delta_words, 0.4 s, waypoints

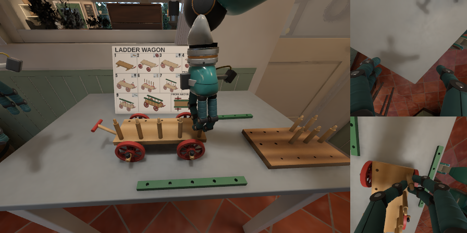R 62 197 243, 5 99 -9, 30 -10 -95, 2, tips 0 -10 146, 12 15 148, -12 4 144. L -396 171 223, 0 100 1, 58 0 -82, 118, tips 0 69 145, 12 -67 147, -12 -67 147. Base. Head -3 36. Camera 1052, 0 58 81, 100 0 0

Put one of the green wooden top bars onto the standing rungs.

R down 1 tipaway 0 open 16t500492500i500503499m500512502 L right 1 close 1t500500500i500500500m500500500 B500500500 E496498
